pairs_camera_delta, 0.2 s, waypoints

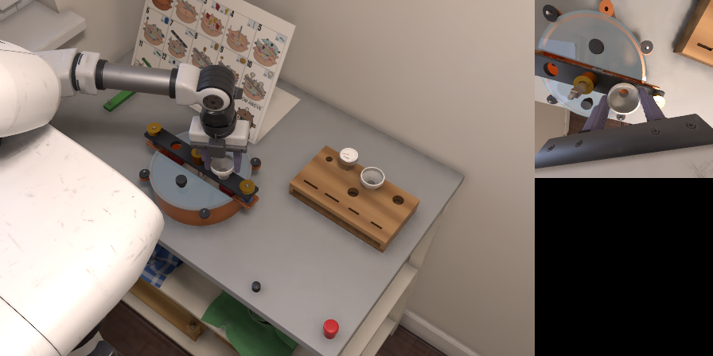R -93 -28 1277, 0 59 80, 99 10 -7, 51. Base. Camera 1949, 1 -61 -80

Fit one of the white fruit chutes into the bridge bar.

position x=+0 y=+2 z=+3 grip=-4
